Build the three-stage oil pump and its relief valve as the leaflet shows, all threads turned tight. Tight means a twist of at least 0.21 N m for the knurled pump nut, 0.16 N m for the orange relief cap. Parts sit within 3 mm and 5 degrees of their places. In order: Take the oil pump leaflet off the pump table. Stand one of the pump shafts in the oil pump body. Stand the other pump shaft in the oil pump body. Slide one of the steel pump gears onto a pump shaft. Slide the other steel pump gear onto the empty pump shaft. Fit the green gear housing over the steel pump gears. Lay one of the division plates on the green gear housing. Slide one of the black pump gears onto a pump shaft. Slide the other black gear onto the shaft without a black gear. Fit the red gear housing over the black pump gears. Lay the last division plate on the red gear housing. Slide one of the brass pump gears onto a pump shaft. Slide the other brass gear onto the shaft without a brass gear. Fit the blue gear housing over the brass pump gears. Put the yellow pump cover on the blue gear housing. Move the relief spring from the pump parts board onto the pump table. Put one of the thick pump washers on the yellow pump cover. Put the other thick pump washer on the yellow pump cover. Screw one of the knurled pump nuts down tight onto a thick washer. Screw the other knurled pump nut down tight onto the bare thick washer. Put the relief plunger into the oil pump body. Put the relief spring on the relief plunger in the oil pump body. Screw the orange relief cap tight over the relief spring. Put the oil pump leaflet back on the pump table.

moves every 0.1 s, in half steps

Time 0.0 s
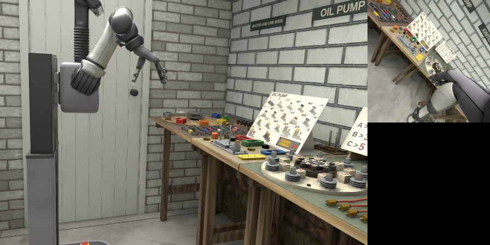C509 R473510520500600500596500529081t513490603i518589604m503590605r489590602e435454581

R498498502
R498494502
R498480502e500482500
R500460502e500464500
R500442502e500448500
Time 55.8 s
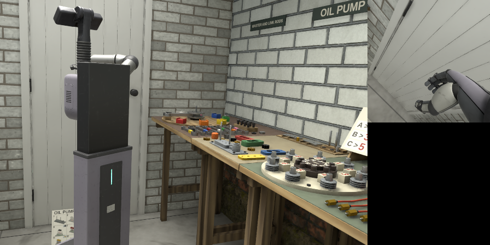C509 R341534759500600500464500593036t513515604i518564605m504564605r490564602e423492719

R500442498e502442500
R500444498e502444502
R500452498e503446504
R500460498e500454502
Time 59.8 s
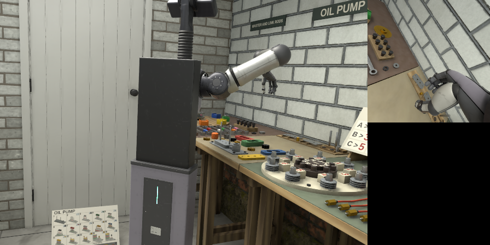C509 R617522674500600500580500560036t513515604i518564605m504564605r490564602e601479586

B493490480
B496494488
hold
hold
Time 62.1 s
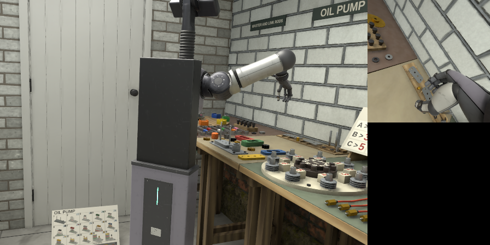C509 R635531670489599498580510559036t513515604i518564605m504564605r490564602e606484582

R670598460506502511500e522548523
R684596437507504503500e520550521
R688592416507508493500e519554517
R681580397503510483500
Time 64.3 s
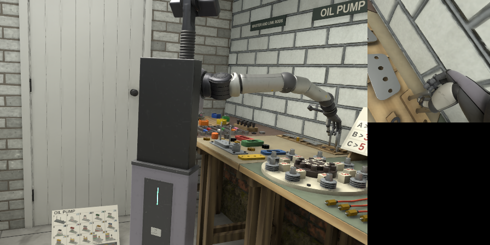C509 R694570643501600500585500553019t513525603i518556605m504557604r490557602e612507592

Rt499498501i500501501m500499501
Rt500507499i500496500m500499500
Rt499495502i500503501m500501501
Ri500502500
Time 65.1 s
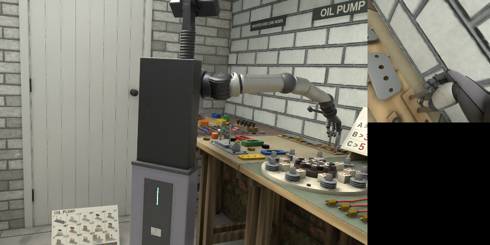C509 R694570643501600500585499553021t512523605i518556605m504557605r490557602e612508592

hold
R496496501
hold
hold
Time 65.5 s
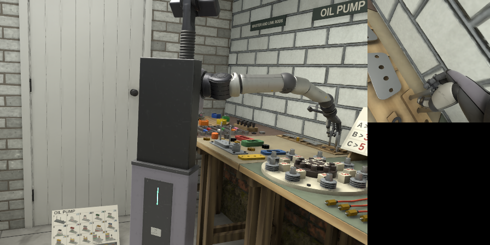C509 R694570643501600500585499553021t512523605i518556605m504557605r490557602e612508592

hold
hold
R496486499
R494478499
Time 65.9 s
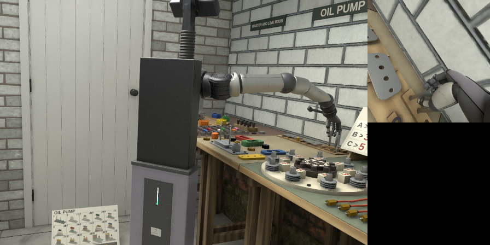C509 R694570643501600500585499553021t512523605i518556605m504557605r490557602e612507592

R494488499
R494504499
R496512501
hold
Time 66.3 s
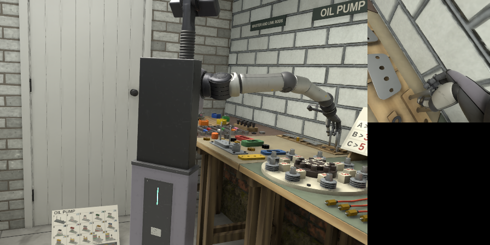C509 R693569643501600500585499553021t512523605i518556605m504557605r490557602e612507592

hold
hold
R496498499
hold
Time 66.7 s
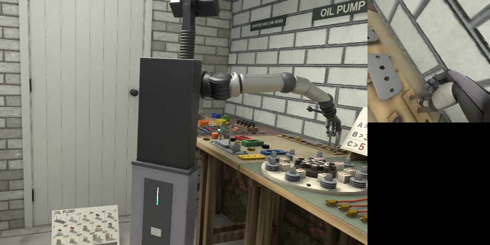C509 R693570643501600500585499553021t512523605i518556605m504557605r490557602e612507592

hold
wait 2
R498510498
R498524498
R498530498
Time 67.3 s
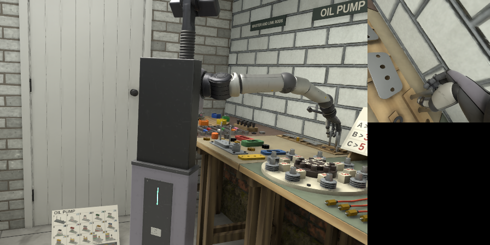C509 R693572643501600500585499553021t512523605i518556605m504557605r490557602e612508592

R496528501
R496518501
hold
hold
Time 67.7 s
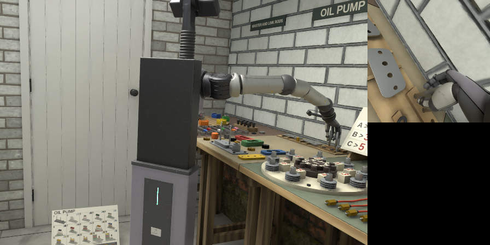C509 R693575643501600500585499553021t512523605i518556605m504557605r490557602e612510593

hold
hold
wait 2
Re501508494
hold
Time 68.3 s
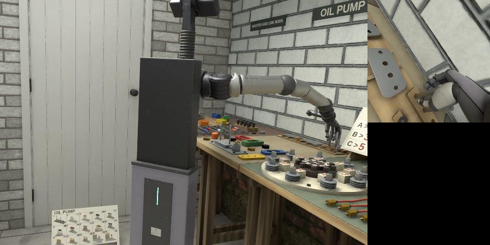C509 R693576643501600500585499553021t512523605i518556605m504557605r490557602e612510593

hold
hold
hold
hold
Rt500504500i500498500m500497500r500497500
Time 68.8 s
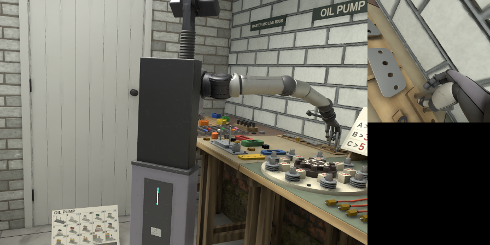C509 R693576643501600500585499553021t512523605i518556605m504557605r490557602e612511592

Rt500506500i500496500m500495500r500495500
Rt500506500i500496500m500495500r500495500
Rt500506500i500496500m500495500r500495500
Rt500505500i500495500m500495500r500495500
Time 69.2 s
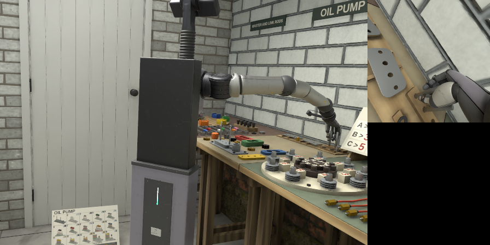C509 R693576643501600500585499553008t512530605i518552605m504550606r490551602e612511592

Rt500506500m500495500r500495500
Rt500506500i500495500m500494500r500495500
Rt500503499i500499500m500499500r500495500
Rt501507497i500497499m500499499
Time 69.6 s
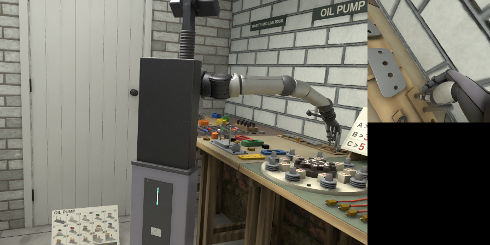C509 R693575643501600500585499553004t513532606i518549606m504548606r490544602e612510592

Rt501511496i499495498m500498498
Rt501510496
R498486500i499494498m500496498r500499500
R496470499
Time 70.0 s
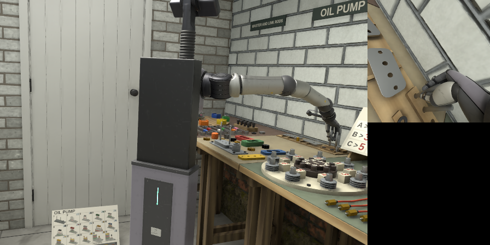C509 R693575643501600500585499553002t513534604i517549606m503548605r490543602e612510592

R472454505
R441444508500498500500e496450432
R403446515500494500500e494454406
R378454519500492500500e489476392
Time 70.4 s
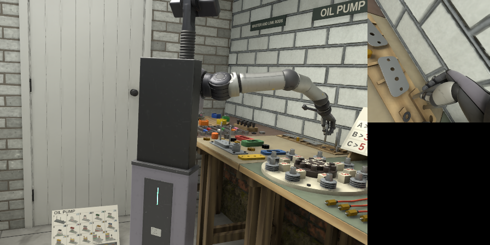C509 R685568644500600500584500554002t513534604i517549606m503547605r490542602e612504584

R360464524500490500500
R351470530502488500500e488548398
R348472535502488500500e489580413
R350470534502488500500e491596435
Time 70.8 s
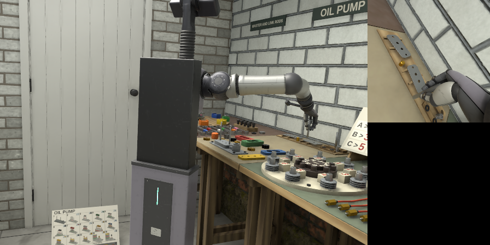C509 R666564647500600500581500559002t513534604i517549606m503547605r490542602e610508568

R351468532502488498500e490580455
R353468528500488498500t500508498i500493498e493552471
R352472526500490500500
R354472526500490500500
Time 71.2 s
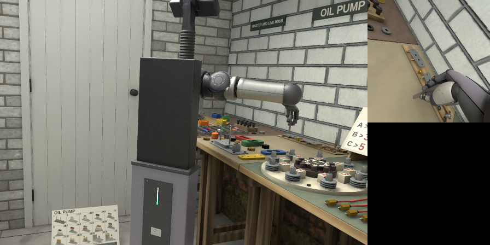C509 R640559652501600500577499564002t512533605i518548606m503547605r490542602e609518563

R352474526500490500500
R353474528500488500500
R351476528500488500500
R351476528500488502500
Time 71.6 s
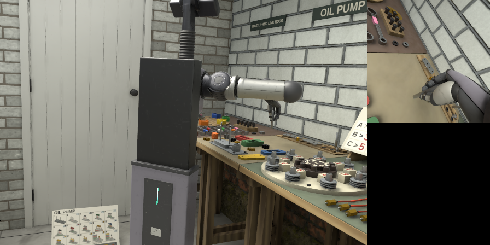C509 R618556656501600501573498568002t512533605i518548606m503547605r490542602e609515564

R351476528500488502500
R353476528500488502500
R353476532500490500500
R354476534500490500500
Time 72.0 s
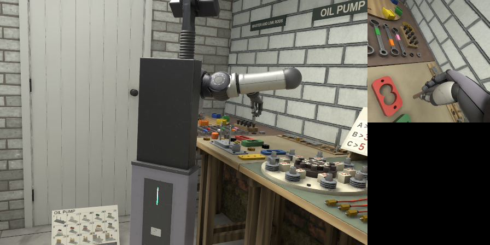C509 R595552661501600501569498572002t512533605i518548606m503547605r490542602e611502573

R352478538498490500500
R352478538498488500500e460382619
R352478536500488502500
R351478532500488502500
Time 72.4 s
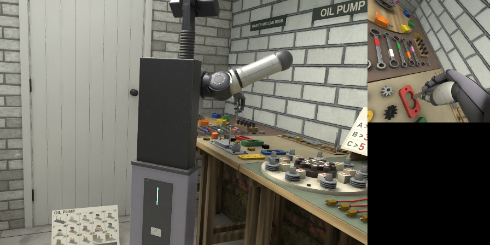C509 R573548666501600501565499576002t512533605i518548606m503547605r490542602e606484591

R352478526500490502500
R351478520500490500500
R362482514500490500500e424446597
R376486510500490500500e429460583
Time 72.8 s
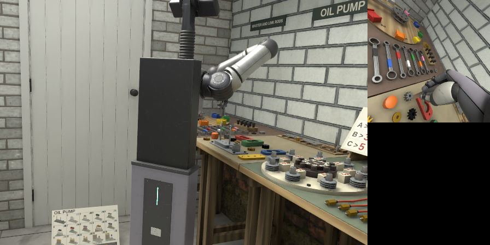C509 R554546669501600501561498579002t512533605i518548606m503547605r490542602e594472607

R403494505
R432500504500494502500
R458504503
hold
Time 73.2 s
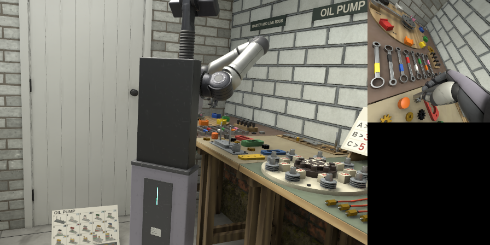C509 R541545670501600501558499581002t512533605i518548606m503547605r490542602e586468616

R490502500
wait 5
R500498500
R500500500
hold
R500500500
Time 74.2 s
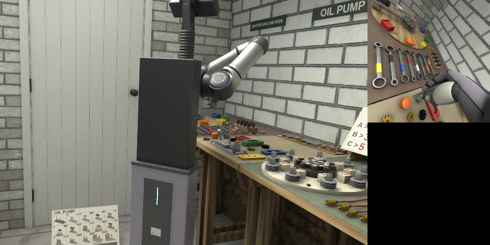C509 R540546670500600501558499581002t512533605i518548606m503547605r490542602e586468617

hold
Rt502509497m500497499
hold
hold
B495498493
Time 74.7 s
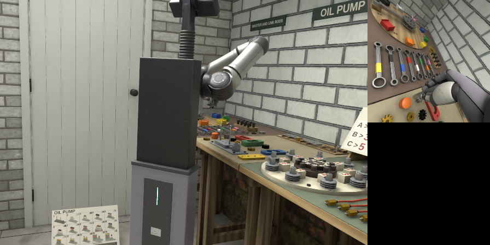C509 R540546670500600501558499581002t512533605i518548606m503547606r490542602e586468617

Rt501508497 B484494478
Rt501506498i499495498m501498499 B470490460
B459487446
B454486439
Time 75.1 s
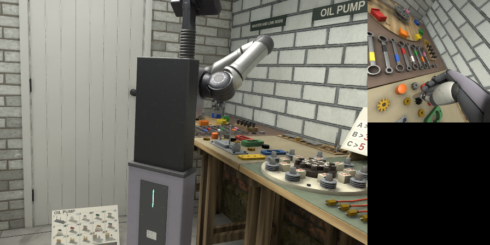C509 R548546655501600501566499575003t512533605i517549605m504547605r490542602e587468596

B455486440
B462488449
B473491464
Rt500508497 B488496483
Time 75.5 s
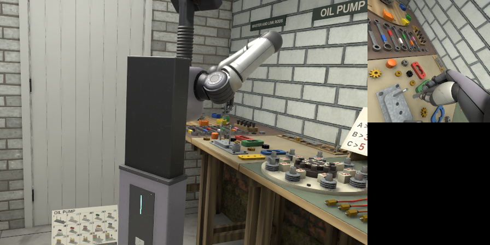C509 R555545628501600502576498564003t513533605i517549605m504547605r490542602e586468566

hold
hold
Rt501508498i500494498m500498499
hold
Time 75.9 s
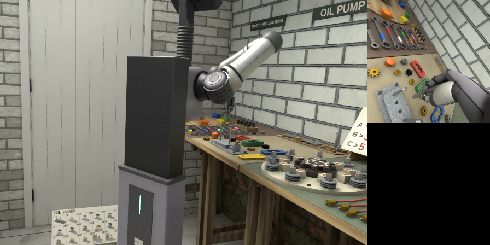C509 R556546629501600501577499564003t512533605i517549605m504547606r490542602e586468565

hold
hold
Rt501508497m500497499
hold
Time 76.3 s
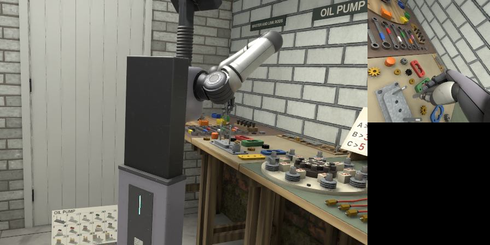C509 R556546628501600501577499564002t512533605i518549605m504548606r490542602e586468565

hold
hold
Ri499493498
Rt501509498
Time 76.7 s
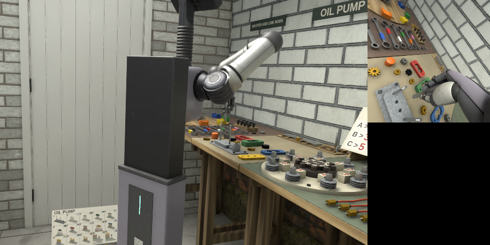C509 R556546628501600501577499564002t512533605i518548606m503547606r490542602e586468565

hold
hold
hold
R498518502
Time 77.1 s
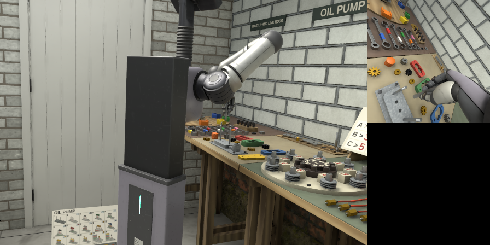C509 R556546628501600501577499564002t512533605i517548606m503547606r490542602e586468565

R498540502
R498572502
R498594502500498500500e506538558
R498602502e507548564
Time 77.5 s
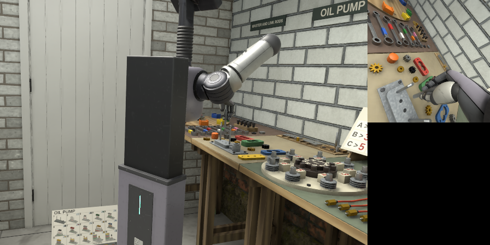C509 R556556629501600501577499564002t512533605i517548606m503547606r490542602e586471571

R498600500
R498580500
R498558498
R498532498
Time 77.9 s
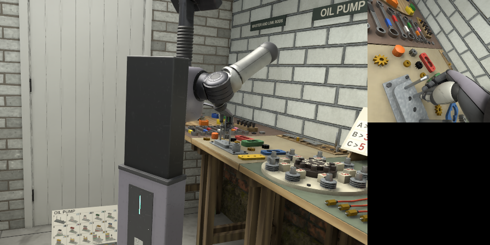C509 R556569629501600501576499564002t512533605i517548606m503547606r490542602e586478579

R498516498
hold
hold
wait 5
R496504499502500500500
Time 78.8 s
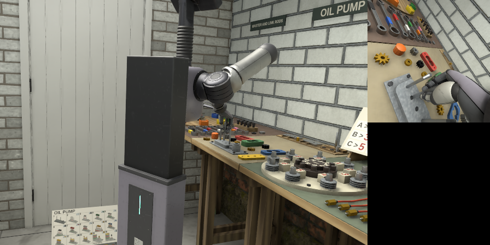C509 R556570629501600501576499565002t512533605i517548606m503547606r490542602e586479580

R491508497
R491516497
R493520497502502500500
R498524498
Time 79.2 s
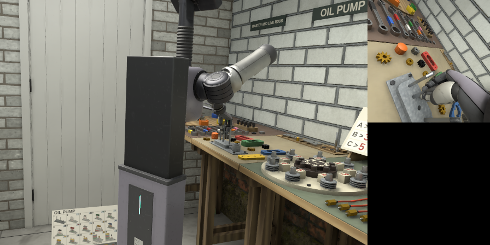C509 R555572628501600502576498564002t512533605i517548606m503547606r490542602e586481582

R498524500
R498518500
hold
hold
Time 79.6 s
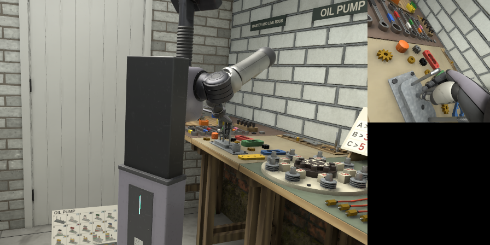C509 R555575628501600502577498564002t512533605i517548606m503547606r490542602e586483584

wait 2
Rt501505499i500497499m500499500
Rt500499500i500499500m500499500
Rt500499500i500502500m500502500r500502500
Rt500497500i500503500m500503500r500503500
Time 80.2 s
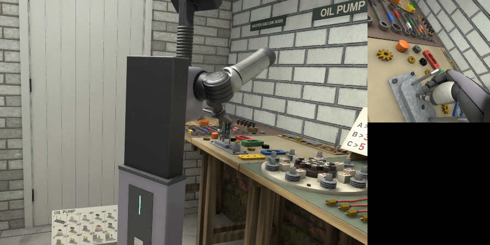C509 R555575628501600503577498564005t512531606i518550606m503548606r490543602e586483584

Rt500497500i500504500m500505500r500505500
Rt500491499i500508499m500508499r500510500
Rt500491499
Rt501494499i500503500m500504500r500509500
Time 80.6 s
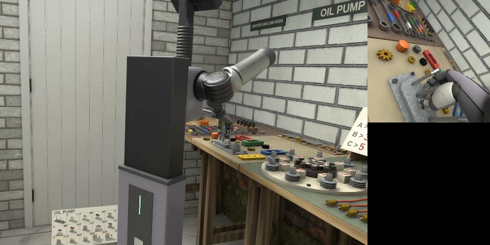C509 R555576628501600502577498564021t512524605i518557605m503556605r490553602e586483584

Rm500501500r500505500
hold
R498490500
R498474500
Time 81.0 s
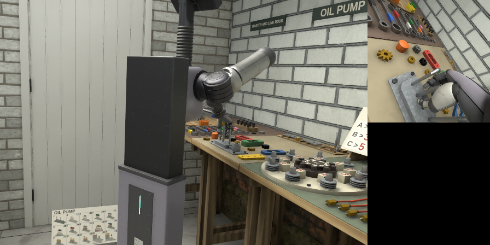C509 R555575628501600502577498564022t513522604i518557606m503556605r490557602e586483584

R504446501
R512414500
R534396496e516446406
R565396489500502498500e529458377
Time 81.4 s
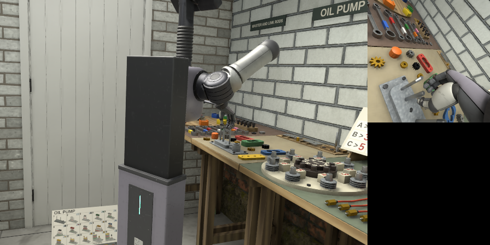C509 R558563628501600503577498564022t513522604i518557606m503556605r490557602e587476576

R594412480
R617434471500504500500
R630452467498504500500
R636466464498506500500
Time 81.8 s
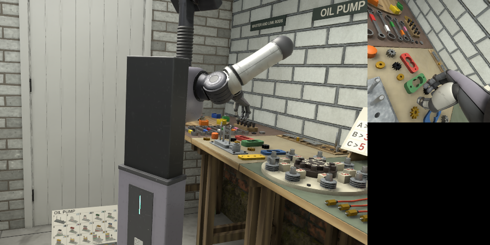C509 R576552624501600502578498562022t513522604i518557606m503556605r490557602e593474554

R639472461498506500500e530546371
R639476461e524554380
R639476461500506500500e518558393
R640476463e509556413
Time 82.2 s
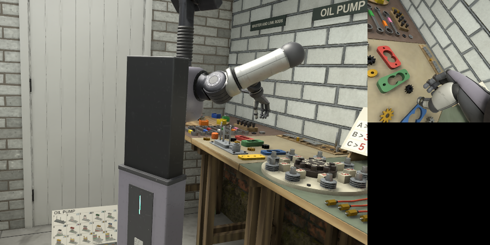C509 R598549619500600502580499560022t513522604i518557606m503556605r490557602e597482535

R640476465498506498500e507554426
R642476465498506498500e502544443
R642476465e500536455
R642476465498506500500e500530467
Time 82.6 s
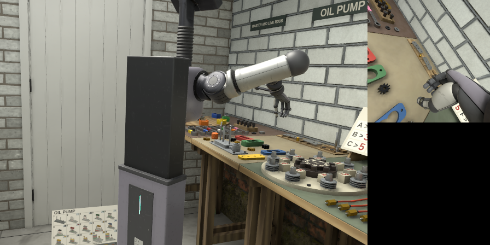C509 R620545614500600501582499558022t513522604i518557606m503556605r490557602e598489525

R642476465
R642474465500506498500
R640476465500506498500
R640476465500506498500
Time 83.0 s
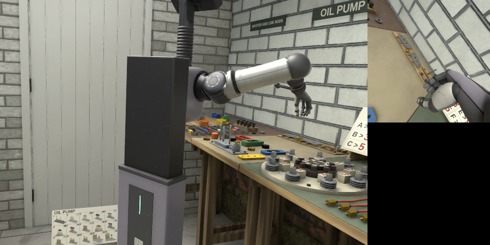C509 R642542608500600501583500555022t513522604i518557606m503556605r490557602e598492523

R630480467
R617482471498504498500
R594488478
R566496484500504498500
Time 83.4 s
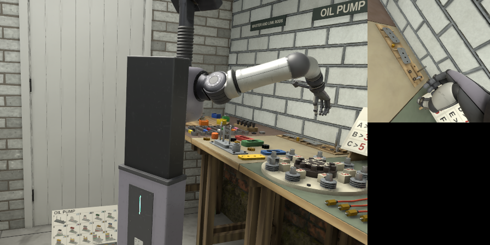C509 R660539604500600500584500554022t513522604i518557606m503556605r490557602e600491527

R541500491
hold
R508500499
hold
